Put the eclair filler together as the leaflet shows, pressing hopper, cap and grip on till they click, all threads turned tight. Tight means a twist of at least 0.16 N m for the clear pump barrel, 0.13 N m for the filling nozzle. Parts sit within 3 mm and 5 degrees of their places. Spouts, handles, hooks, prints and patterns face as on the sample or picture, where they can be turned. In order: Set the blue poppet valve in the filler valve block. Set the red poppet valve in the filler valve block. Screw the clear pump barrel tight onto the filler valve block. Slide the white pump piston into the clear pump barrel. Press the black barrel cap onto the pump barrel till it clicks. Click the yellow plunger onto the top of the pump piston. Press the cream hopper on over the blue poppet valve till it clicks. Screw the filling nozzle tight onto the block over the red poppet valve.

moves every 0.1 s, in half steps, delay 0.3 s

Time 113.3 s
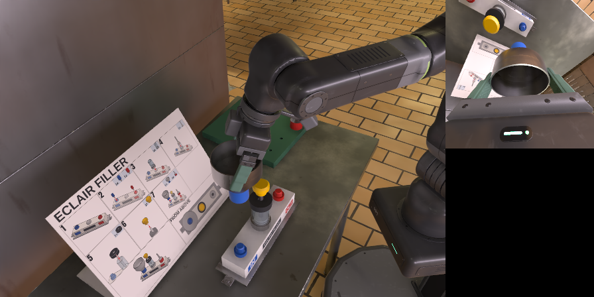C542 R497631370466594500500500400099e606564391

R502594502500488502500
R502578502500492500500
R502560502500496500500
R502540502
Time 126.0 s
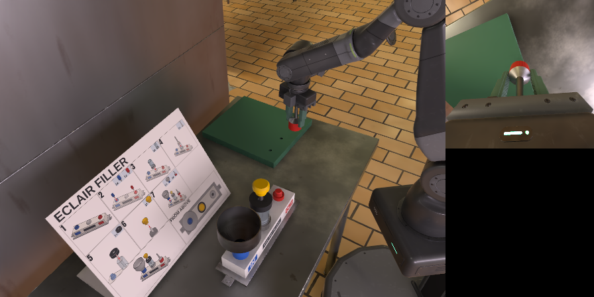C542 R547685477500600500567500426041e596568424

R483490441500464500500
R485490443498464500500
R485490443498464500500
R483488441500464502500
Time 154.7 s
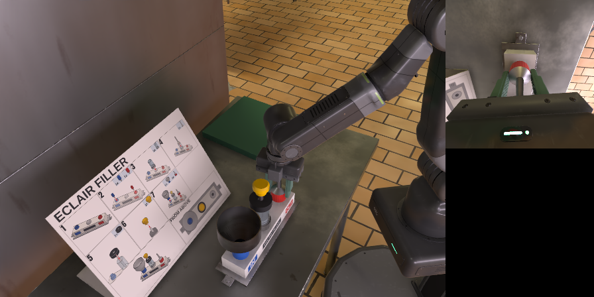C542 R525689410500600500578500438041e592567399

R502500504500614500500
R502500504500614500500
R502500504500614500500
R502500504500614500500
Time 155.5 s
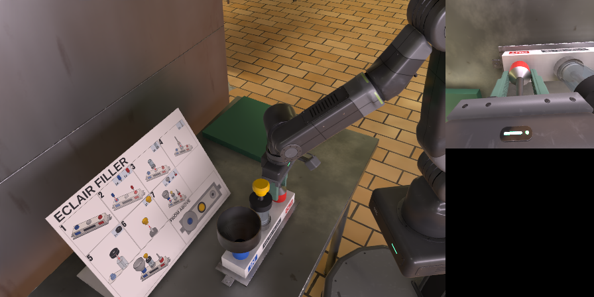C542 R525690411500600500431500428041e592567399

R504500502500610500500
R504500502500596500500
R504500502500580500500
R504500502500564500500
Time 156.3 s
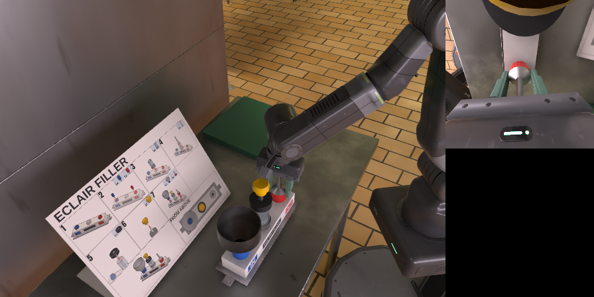C542 R526690411500600500415500553042e592567399

hold
hold
R500500500500500500513
hold
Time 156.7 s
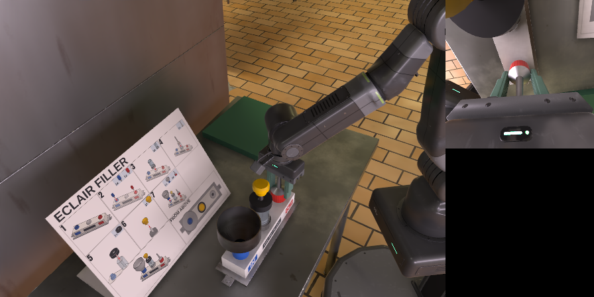C542 R526690411500600500427500569041e592567399

hold
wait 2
R502498500
hold
hold
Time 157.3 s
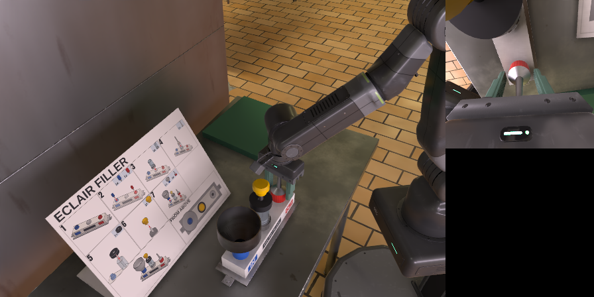C542 R526690411500600500427500569054e592567399

hold
R502500500500462500500
R502500500500422500500
R500500500500402500500
R500498500500394500500
R500498500500388500500
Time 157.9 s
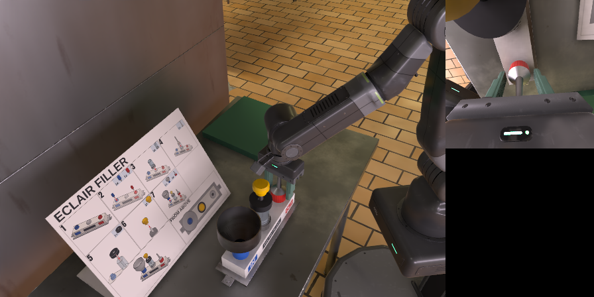C542 R526690411500600500416500554054e592567399

R500498500500388500500
R500500500500388500500
R502500500500388500500
R502500500500388500500
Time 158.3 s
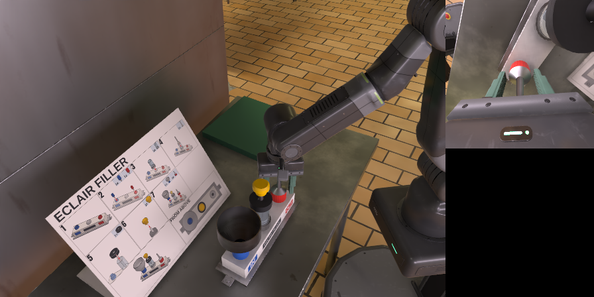C542 R526690411500600500403500478054e592567399

R500498500500388500500
R500498498500388500500
R502498498500388500500
R502500498500388500500
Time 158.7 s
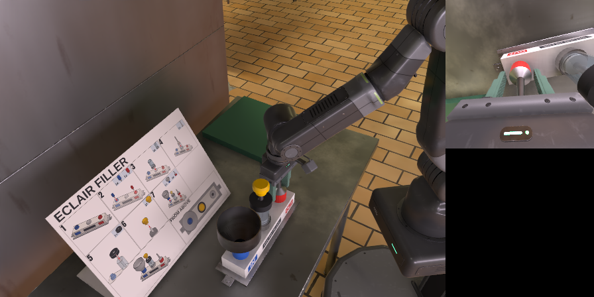C542 R526690411500600500450500413054e592567399

R502500500500388500500
R502500500500388500500
R502498500500388500500
R502498500500386500500
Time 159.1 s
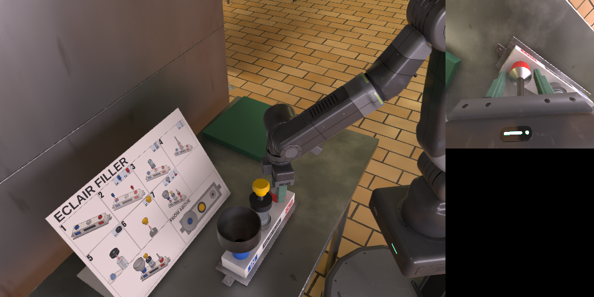C542 R525690410500600500531500405054e591568399

R502498500500386500500
R504500500500388500500
R504500500500388502500
R504498500500388502500
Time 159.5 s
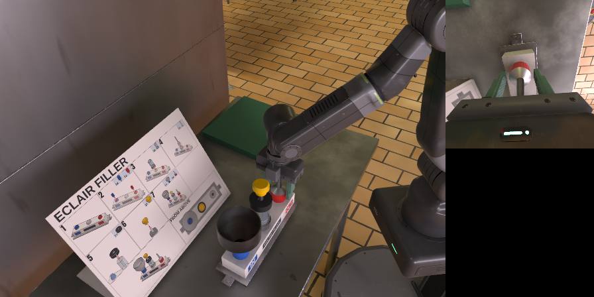C542 R525690410500600500591500459054e592567399

R502498500500390500500
R502498500500396500500
R502500500500410500500
R502500500500444500500
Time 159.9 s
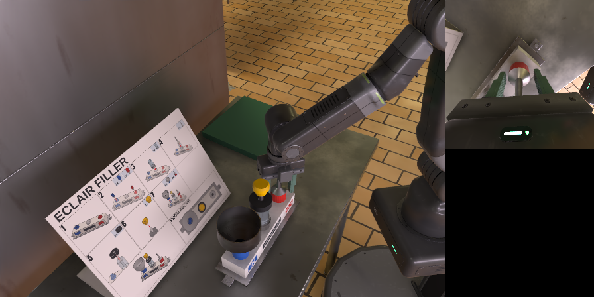C542 R526690410500600500592500540054e592567399

hold
hold
hold
R502498500500500500482
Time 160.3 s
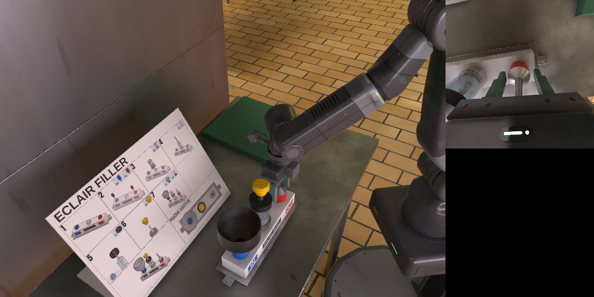C542 R526690410500600500559500581054e592567399

hold
hold
hold
hold
hold
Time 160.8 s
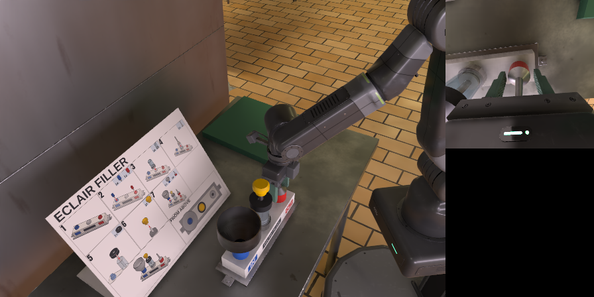C542 R526690410500600500559500581041e592567399

R502498502500500500493
R502498502500500500504
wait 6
R502500502500530500500
R502500502500558500500
R502500502500572500500
R502498502500570500500
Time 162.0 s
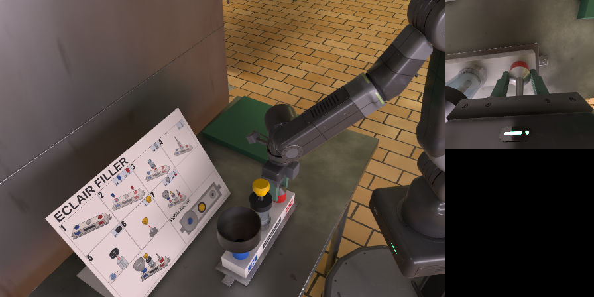C542 R526690410500600500564500576042e592567399

R502498502500546500500
R502500502500520500500
hold
hold
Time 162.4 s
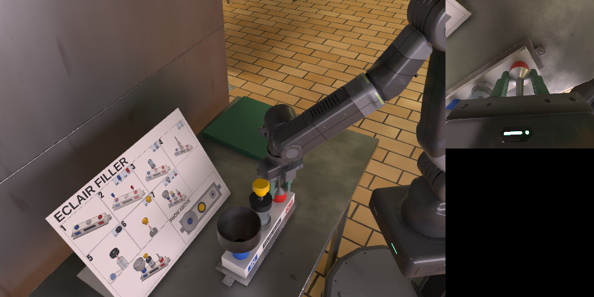C542 R526690410500600500590500543042e592567399

R504500502500502500516
hold
hold
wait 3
R500498498
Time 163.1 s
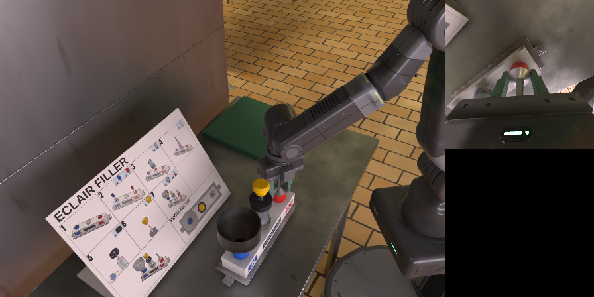C542 R526690410500600500591500541050e592567399

hold
hold
hold
R502490500
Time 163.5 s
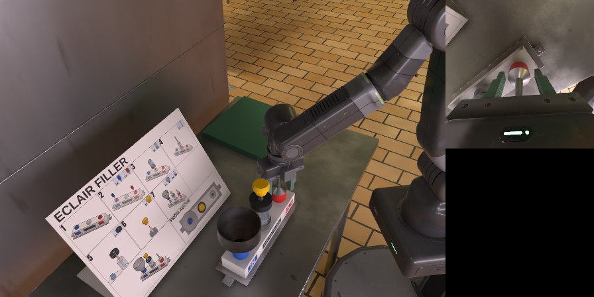C542 R526690410500600500591500541057e592567399

R502480500
R502462500
R502446500
R502426500
R502414500
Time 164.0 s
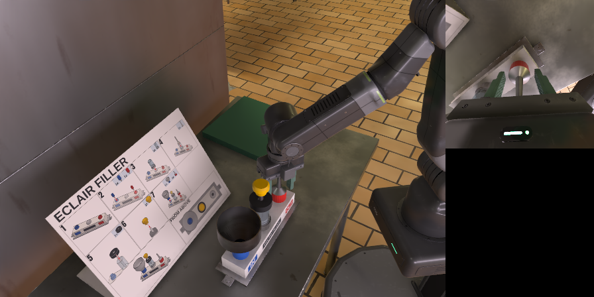C542 R526687410500600500591500541057e595566399

R508406499
R516408499
R536426499
R552450497
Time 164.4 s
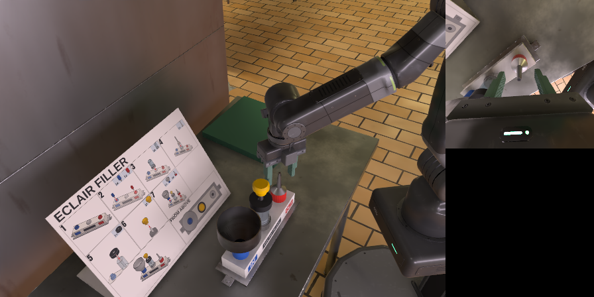C542 R526671410500600500591500541057e606563400

R558474495
R550488496
R536496497
R520498498
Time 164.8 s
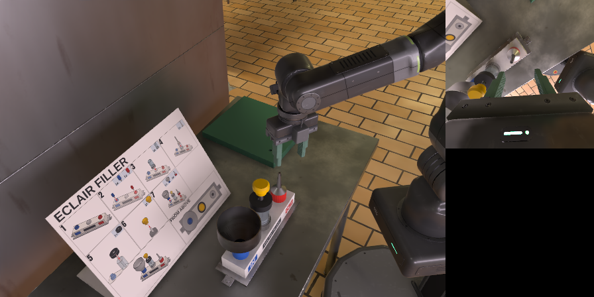C542 R534657410500600500591500541057e620561401

R508500499
hold
hold
hold
